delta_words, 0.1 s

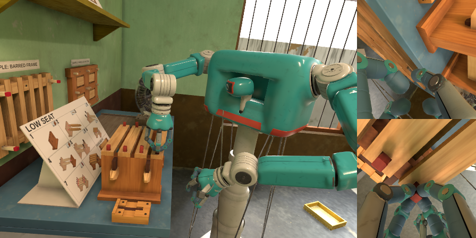R -38 312 633, 0 100 0, 100 0 6, 5, tips 0 -10 122, 10 0 122, 0 9 122, -10 0 122. L 78 426 575, -61 68 40, -79 -52 -32, 6, tips 0 0 123, 19 0 91, 0 -19 91, -19 0 91. Base. Camera 505, 3 31 95, 99 -10 0

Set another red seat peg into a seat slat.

R down 6 close 5t500519488i475500482m500473479r524500483 L right 0 close 1t500500500i499500501m500499500r501500501 B500500500
